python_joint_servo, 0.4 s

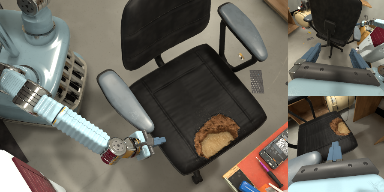R joints 14 32 -14 67 47 50 100, 714 -384 659, 71 41 -57, 47 -88 -4, 0. L joints -13 -39 -13 113 16 57 132, 339 272 876, 71 -55 -44, -59 -80 5, 94. Torso joints 172. Camera 656 -703 1876, -2 37 -93, 99 13 3
right.servo_j([0.238, 0.562, -0.242, 1.172, 0.823, 0.865, 1.741])
right.gripper.move(0.000)
left.servo_j([-0.235, -0.679, -0.228, 1.971, 0.287, 0.999, 2.311])
left.gripper.move(0.094)
torso.move(0.172)

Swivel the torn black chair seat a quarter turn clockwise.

right.servo_j([0.222, 0.467, -0.218, 1.358, 0.853, 0.771, 1.666])
